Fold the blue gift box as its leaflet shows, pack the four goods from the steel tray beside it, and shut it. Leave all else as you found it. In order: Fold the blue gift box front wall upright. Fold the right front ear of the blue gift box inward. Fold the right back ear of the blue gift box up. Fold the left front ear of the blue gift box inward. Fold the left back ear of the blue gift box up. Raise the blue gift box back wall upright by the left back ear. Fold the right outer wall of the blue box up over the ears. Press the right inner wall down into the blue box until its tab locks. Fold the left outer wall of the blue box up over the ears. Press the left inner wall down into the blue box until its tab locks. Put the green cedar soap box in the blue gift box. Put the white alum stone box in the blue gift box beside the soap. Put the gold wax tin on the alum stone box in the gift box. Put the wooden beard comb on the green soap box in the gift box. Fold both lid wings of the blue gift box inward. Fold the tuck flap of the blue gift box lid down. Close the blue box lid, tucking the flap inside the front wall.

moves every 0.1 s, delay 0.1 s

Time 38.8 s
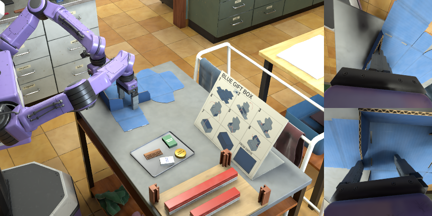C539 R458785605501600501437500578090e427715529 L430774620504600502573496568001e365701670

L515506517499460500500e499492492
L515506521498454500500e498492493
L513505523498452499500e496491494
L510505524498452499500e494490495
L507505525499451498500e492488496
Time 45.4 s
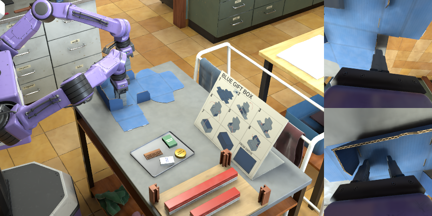C539 R450785608501600500457500590051e425710531 L457769650513599506457500590000e370700662

hold
L504502501
hold
L503503501
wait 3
L502504501
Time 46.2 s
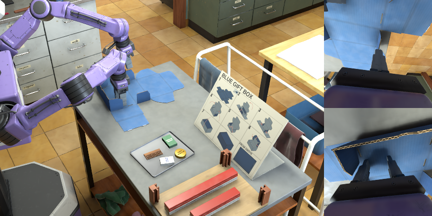C539 R450785608501600500457500590051e425710531 L458768650516598508457500590000e369699661

hold
hold
hold
L503503501500500501540
L503503501500500501540
L503503501499500501540
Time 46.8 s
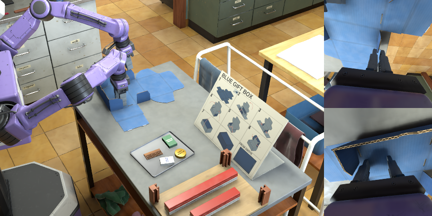C539 R450785608501600500457500590051e425710531 L458768650516598508457500590039e369699661

hold
L503505502
L505517502500500500500
L508531502
L510543502
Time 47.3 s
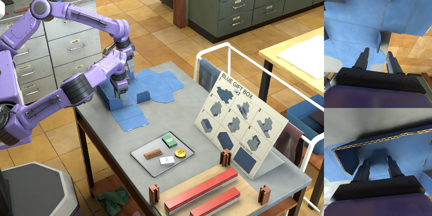C539 R450785608501600500457500590051e425710531 L459772650516598508457500590049e370701662

L510546502e513520503
L508536502e510516503
hold
hold
L503505501500500500474
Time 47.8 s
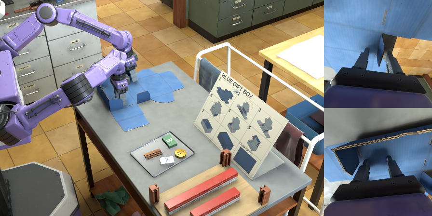C539 R450785608501600500457500590051e425710531 L461783650516598508457500590049e374706662

hold
hold
hold
L502503501500500501476
hold
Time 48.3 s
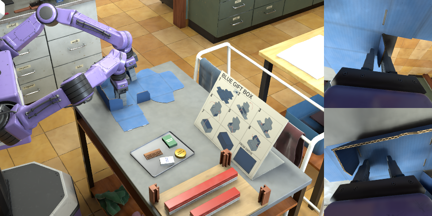C539 R450785608501600500457500590051e425710531 L461783650516598508457500590006e374706662

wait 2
L501501500499500501500
L493495496499500502500
L483488491498500503500
L472484486497500505500
L464484481496501507500
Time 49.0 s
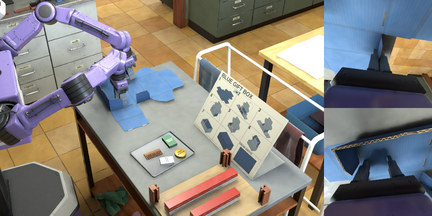C539 R449785608500600500456500590051e425710530 L458781649516598508456500590007e371702663

R501522500 L460491478496501508500
L459499476496502508500e481484507
L459509476496503508500
L462519478497503508500
L472526483497502507500
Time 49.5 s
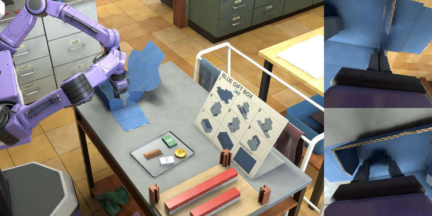C539 R449785608500600500455500589051e425710531 L443779642511599505455501590007e363695665

L482529488
L491527493
hold
hold
hold
